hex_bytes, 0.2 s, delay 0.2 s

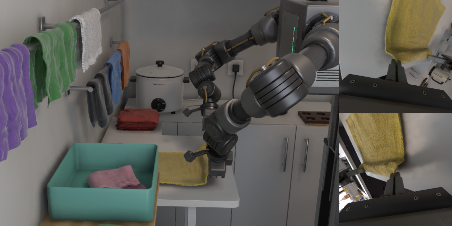R 151 602 1537, -2 78 -62, 1 62 78, 3. L 147 602 1310, 1 78 62, 2 -62 78, 3. Base. Camera 645, 0 30 95, 100 -1 0

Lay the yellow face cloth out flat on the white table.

7F280580B800800800FFF7E87F5810800800800FFF800800800
